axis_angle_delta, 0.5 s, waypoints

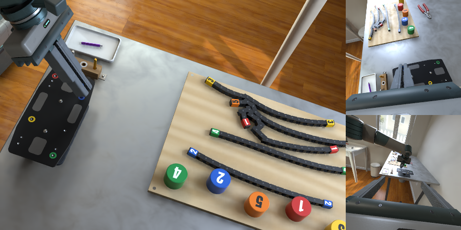R 597 -64 243, 65 70 -30, 75 -65 12, 128. L 903 296 81, 35 45 -82, 78 -62 0, 5. Camera 1411 152 839, -45 32 -83, 31 93 19

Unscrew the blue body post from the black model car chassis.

right position: -0.1 -0.1 0.0; rotation: 0.24 -0.96 -0.11 0.1
left position: 0.0 -0.1 0.4; rotation: 0.02 -0.04 -1.00 6.9; gripper: 2.0
